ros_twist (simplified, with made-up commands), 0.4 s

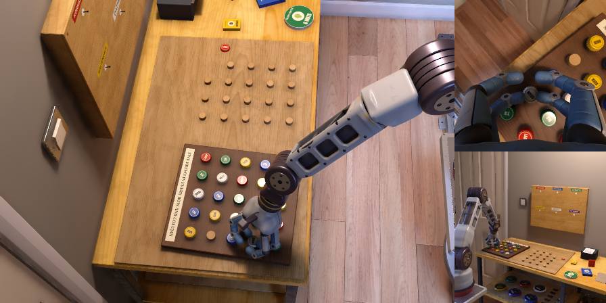R 902 266 53, 32 38 -87, 77 -64 0, 16, tips 18 -17 130, 18 15 130, -18 16 130, -18 -16 130. Base. Camera 821 720 1370, 11 -47 -88, -99 -11 -6

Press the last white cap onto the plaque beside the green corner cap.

twist: {linear: {x: 0.000, y: 0.001, z: -0.065}, angular: {x: 0.00, y: 0.00, z: 0.00}}
gripper: {position: 0.003}
thumb: {thumb_x: 0.000, thumb_y: 0.012, thumb_z: 0.000}
index: {index_x: 0.000, index_y: -0.014, index_z: 0.000}
middle: {middle_x: 0.000, middle_y: -0.009, middle_z: 0.000}
ring: {ring_x: 0.000, ring_y: 0.009, ring_z: 0.000}
cmd_vel: {linear: {x: 0.000, y: 0.000}, angular: {z: 0.000}}
